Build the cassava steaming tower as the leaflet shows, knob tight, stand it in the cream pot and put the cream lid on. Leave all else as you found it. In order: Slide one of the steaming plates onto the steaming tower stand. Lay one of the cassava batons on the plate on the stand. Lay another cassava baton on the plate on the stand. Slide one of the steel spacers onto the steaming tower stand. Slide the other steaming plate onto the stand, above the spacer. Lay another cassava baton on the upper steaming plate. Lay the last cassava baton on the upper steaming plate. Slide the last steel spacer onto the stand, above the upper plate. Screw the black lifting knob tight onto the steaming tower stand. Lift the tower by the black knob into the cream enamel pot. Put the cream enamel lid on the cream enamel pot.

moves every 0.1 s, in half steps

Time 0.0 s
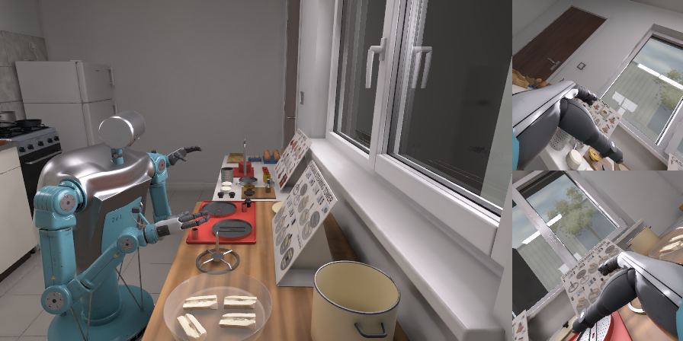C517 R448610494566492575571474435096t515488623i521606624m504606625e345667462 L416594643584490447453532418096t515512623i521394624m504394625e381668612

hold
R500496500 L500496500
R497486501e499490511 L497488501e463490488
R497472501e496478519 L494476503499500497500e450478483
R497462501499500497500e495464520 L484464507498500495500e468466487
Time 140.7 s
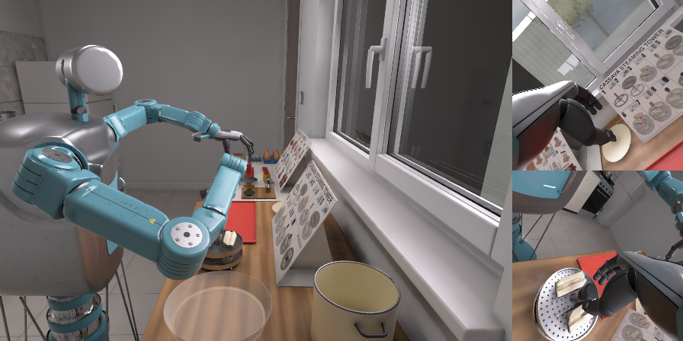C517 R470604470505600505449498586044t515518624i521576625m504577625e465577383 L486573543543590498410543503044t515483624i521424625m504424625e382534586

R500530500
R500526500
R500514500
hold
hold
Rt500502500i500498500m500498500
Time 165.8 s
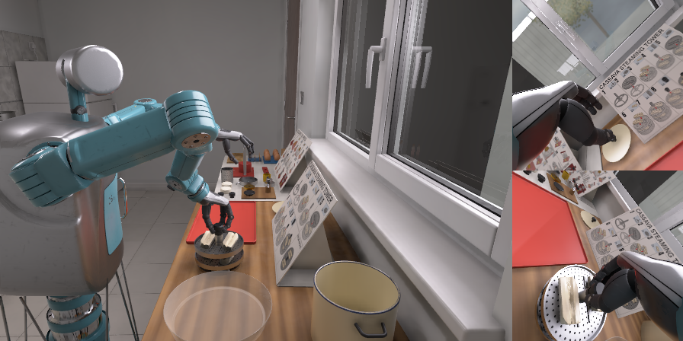C517 R470611470506600495585498553015t515528624i521557625m503560625e468519402 L486573543543590498410543503044t515483624i521424625m504424625e382533585

R500500500499610502500e520592553
R500500500499612502500
R499500502500612500500
R499500502500612500500m502489495e486536573
R501500503502612501500
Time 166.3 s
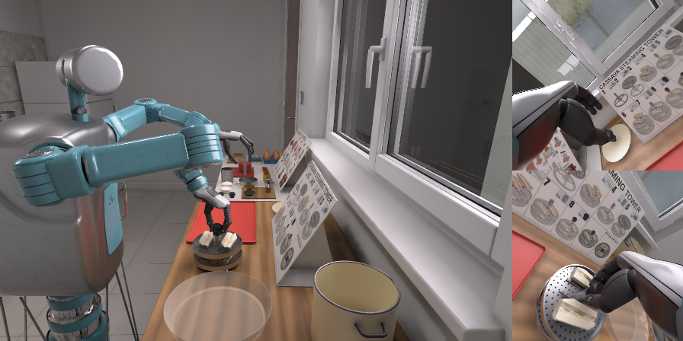C517 R471611470499600492590498457016t515528624i521557625m504560625e469536419 L486573543543590498410543503044t515483624i521424625m504424625e382533585

R502500505502610501500e491572541
R501500503502610501500
R503500499500608500500e489540528
R495502504500580500500e481460537
R498502503503548499500e472402541
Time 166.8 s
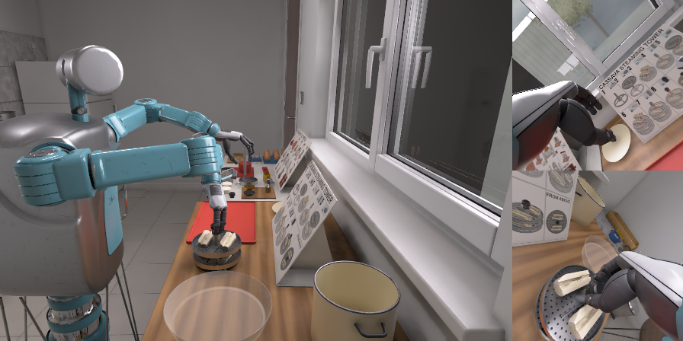C517 R470611470493600495527497404016t515528624i522557625m505560625e466544429 L486573543543590498410543503044t515483624i521424625m504424625e382533585

R503500502504530498500e475422532
R506500501503522499500e483460518
R506500501503516499500e488476514
hold
hold
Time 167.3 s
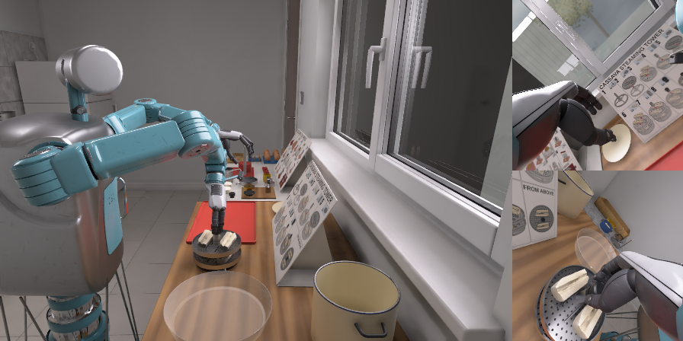C517 R470611470493600496512497401016t515528624i522557625m505560625e461531435 L486573543544590498410544503044t515483624i521424625m504424625e382533585

R503500502503502499500
hold
R502500501503500499500
hold
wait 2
Rt503522493i498486494m500491496
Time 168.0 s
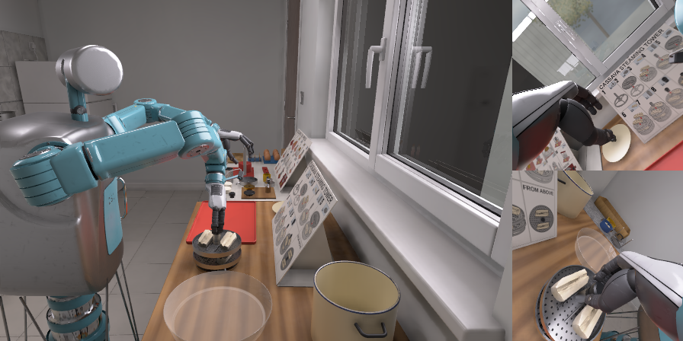C517 R470611470493600497512498401016t515528624i522557625m505560625e461531435 L486573543544590498410544503044t515483624i521424625m504424625e382533585

R502500501503496499500t501509498i499494498m500496499
R502500501502482501500t500499500i501500500m500501500e506502490
R502500501502466501500t500499500i501501500e513510482
R500502500500438500500t500499500i500501500m501502500e521524471
R499502502500412500500t500499500i500502500m500502500e528538459
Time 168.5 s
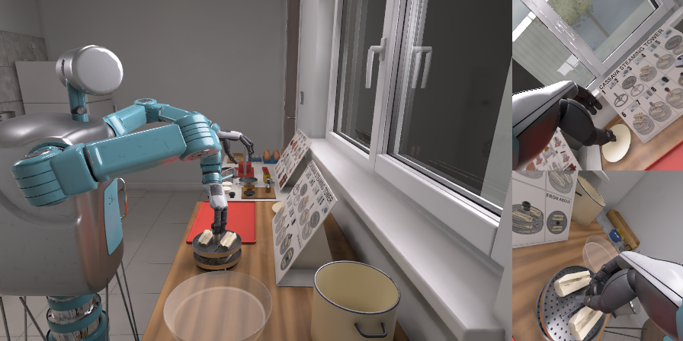C517 R471611470494600495537498407020t516525625i522558625m505561625e463534431 L486573543543590498410544503044t515483624i521424625m504424625e382533585

R497500501500398500500t499497500i500505500m500505500e532540444
R497500501501392498500t498491499i500514500m500511500
R497500501503388499500t498490499i499514500m500512500
R497500501500388500500t498492499
R496500500500388500500t499499500m499504500
